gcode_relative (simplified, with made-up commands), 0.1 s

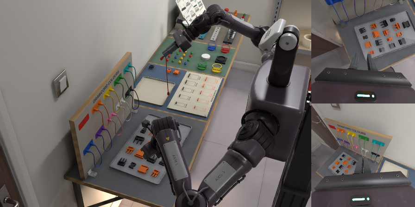R 573 -242 404, 65 46 -61, 57 -82 0, 2. L 468 192 192, 43 -21 -88, -44 -90 0, 24. Base. Camera 38 1120 1276, 31 -72 -63, -92 -39 0

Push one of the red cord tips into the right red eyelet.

T1 G91 G1 X0.3 Y-0.3 Z-0.2 A0.0 B0.0 C0.0 S0.0
M100 (base) -1.2 27.3 0.0
